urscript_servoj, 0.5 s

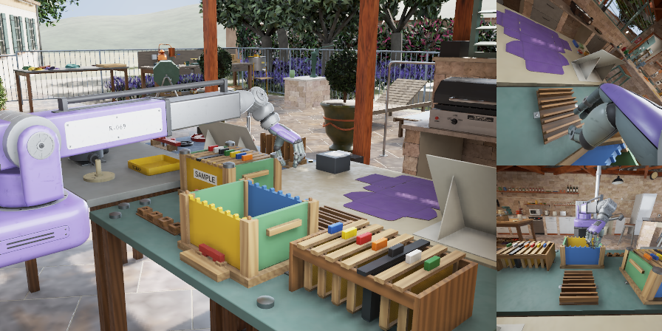R joints -7 91 243 -31 -71 60, 854 13 1004, 0 0 -100, 67 -74 0, 22, tips 15 29 122, 21 66 123, 4 66 123, -13 67 120, -27 69 108. Torso joints 691. Base. Camera -246 -1086 1398, 62 74 -25, 76 -65 0
servoj([-0.1168, 1.5910, 0.243, -0.5463, -1.2319, 1.0432])
rq_move(194)
set_thumb([0.015, 0.029, 0.122])
set_index([0.021, 0.066, 0.123])
set_middle([0.004, 0.066, 0.123])
set_ring([-0.013, 0.067, 0.120])
set_little([-0.027, 0.069, 0.108])
set_torso([0.691])
set_base([0.000, 0.000, 0.0000])

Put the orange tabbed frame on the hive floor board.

servoj([0.0310, 1.5803, 0.207, -0.5572, -1.2427, 1.0831])
set_index([0.020, 0.066, 0.123])
set_base([0.000, 0.000, 0.0001])
